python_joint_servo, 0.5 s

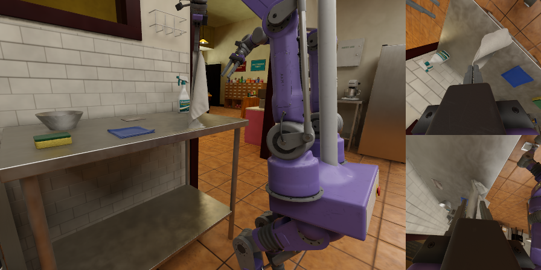R joints 11 1 66 41 80 63, 433 -107 1163, 16 61 -78, -96 -7 -25, 31. L joints 4 1 38 20 60 -147, 416 137 1269, 37 -26 -89, -61 66 -44, 2. Torso joints 236. Camera -283 774 1102, 69 -68 -25, -70 -71 2
right.servo_j([0.193, 0.018, 1.145, 0.723, 1.402, 1.097])
right.gripper.move(0.031)
left.servo_j([0.072, 0.017, 0.659, 0.344, 1.050, -2.562])
left.gripper.move(0.002)
torso.move(0.236)

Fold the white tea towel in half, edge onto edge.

right.servo_j([0.233, 0.205, 1.550, 0.955, 1.803, 1.117])
right.gripper.move(0.039)
left.servo_j([-0.160, 0.013, 0.638, 0.028, 1.038, -2.787])
left.gripper.move(0.000)
